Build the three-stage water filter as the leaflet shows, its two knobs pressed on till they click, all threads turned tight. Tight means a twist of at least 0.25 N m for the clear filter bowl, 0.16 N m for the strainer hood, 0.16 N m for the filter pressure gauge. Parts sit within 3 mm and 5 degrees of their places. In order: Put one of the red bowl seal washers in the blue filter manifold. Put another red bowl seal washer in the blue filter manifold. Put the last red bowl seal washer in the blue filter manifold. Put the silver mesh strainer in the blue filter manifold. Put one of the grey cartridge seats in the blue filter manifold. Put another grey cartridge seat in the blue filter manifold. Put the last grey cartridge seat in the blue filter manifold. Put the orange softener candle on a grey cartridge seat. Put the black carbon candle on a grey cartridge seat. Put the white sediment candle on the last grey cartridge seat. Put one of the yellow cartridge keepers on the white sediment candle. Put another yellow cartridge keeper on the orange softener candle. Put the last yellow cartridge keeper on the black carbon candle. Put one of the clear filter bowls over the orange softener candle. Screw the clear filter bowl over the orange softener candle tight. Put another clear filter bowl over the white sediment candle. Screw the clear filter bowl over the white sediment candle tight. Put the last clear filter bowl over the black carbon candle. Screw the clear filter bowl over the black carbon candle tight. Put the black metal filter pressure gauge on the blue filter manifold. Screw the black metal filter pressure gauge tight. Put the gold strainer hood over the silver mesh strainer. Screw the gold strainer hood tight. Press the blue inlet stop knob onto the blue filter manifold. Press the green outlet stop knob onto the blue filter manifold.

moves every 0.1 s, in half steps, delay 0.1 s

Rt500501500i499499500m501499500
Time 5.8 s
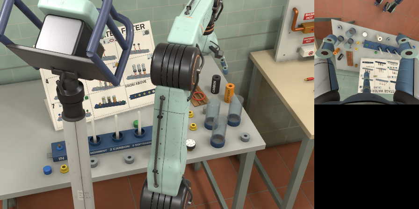C541 R537712535500600500400500504142t500418647i571541647m429541647e511649451

Rt500503500i494497501m506497501
Rt500521506i491495502m509495502
Rt500532507i491495502m509495502
Rt500532505i491495501m509495501
Rt500536500i492495501m508495501
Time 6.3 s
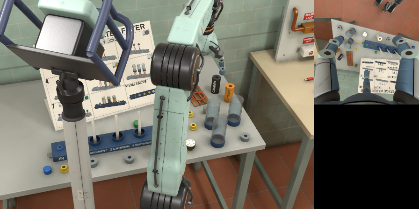C541 R537712535500600500400500504118t500442653i562536649m438536649e511649451

Rt500538493i493496500m507496500
Rt500537488i493496499m507496499
Rt500535482i494496499m506496499
Rt500531477i494496499m506496499
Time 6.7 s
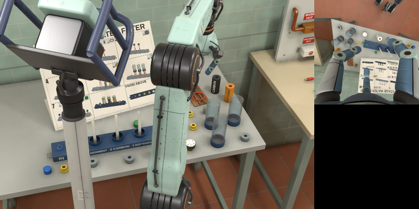C541 R537712535500600500400500504073t500487645i552530649m448530649e511649451

Rt500527473i494497498m506497498
Rt500521478
Rt500517481
Rt500511488
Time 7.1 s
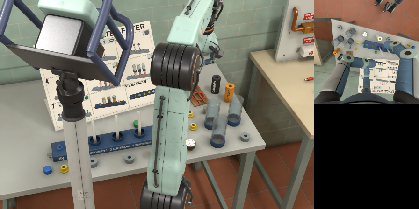C541 R537712535500600500400500504068t500520616i546527647m454527647e511649451

R500510500500502500500t500505489
R501524502501506502500t500501493
R501548508499510504500t500500495
R502572518500516506500t500499495
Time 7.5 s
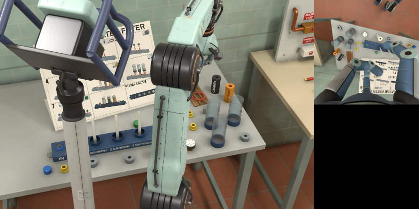C541 R537716535499600501400499507073t500528603i545527646m455527646e512650452

R505588532501526510500
R508590548502534512500
R510586562504538513500
R510578573506540513500
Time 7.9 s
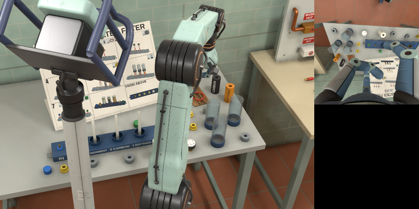C541 R538735544492600502404491528072t500527599i545527646m455527646e516654464

R510572579506542513500
R511568583507542515500t500500501
R512562587511542513500
R511558589513544513500t500501502
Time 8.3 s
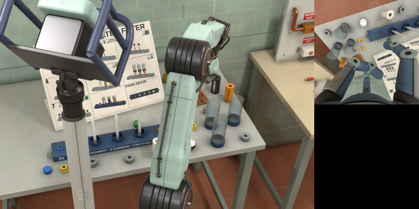C541 R540751562483598511419480555072t500527599i545527646m455527646e523663479

R510556592512544511500t500501502
R510556592512542511500t500501502
R510558592514542510500
R512558591516544509500
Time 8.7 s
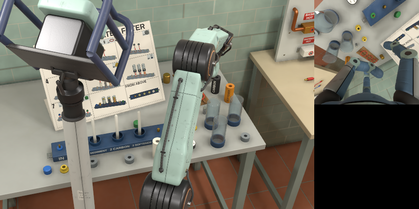C541 R543763582481595524443469576073t500528602i545527646m455527646e527674491

R510562587517544507500
R509566583516544505500
R508572580516542505500
R507576578518542504500
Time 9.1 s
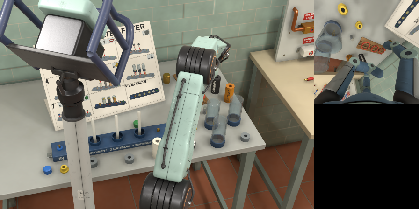C541 R546778601486591540472458586073t500529602i545527646m455527646e529687502

R507584570518542502500
R503588560517540501500
R501586548515534499500
R502582537512528498500
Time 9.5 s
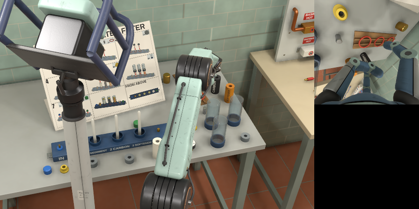C541 R548797615499585552499448585073t500529602i545527646m455527646e528701511

R501566527510520499500
R499548515508512497500
R499524509504506499500
R499508504
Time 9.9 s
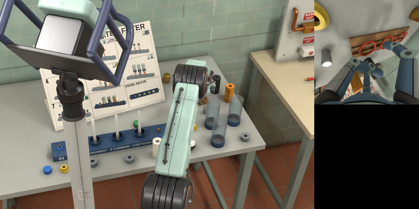C541 R549810620507582556510443582073t500529602i545527646m455527646e527710514

R500502500
hold
hold
R500504500
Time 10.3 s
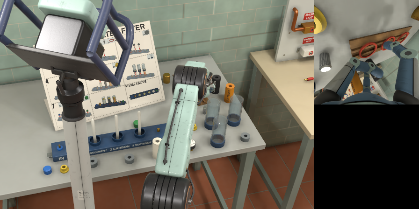C541 R549810620507582557510443582073t500529602i545527646m455527646e527710515

R497512499
R497520499
R497524499
R500520500502500499500
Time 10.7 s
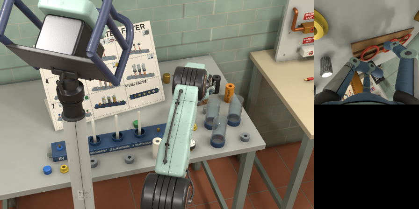C541 R548814620507582556510443582073t500528602i545527646m455527646e527713515

R500516500
R500510500
hold
hold
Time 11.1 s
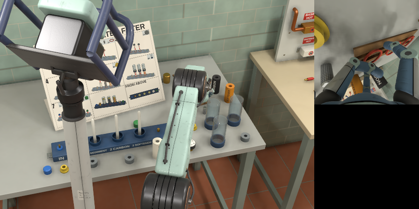C541 R548816620507582557510442581073t500529602i545527646m455527646e527714516

hold
Ri498499500m502499500
Ri490494501m510494501
Ri491495501m509495501
Ri491495501m509495501
Ri491495500m509495500
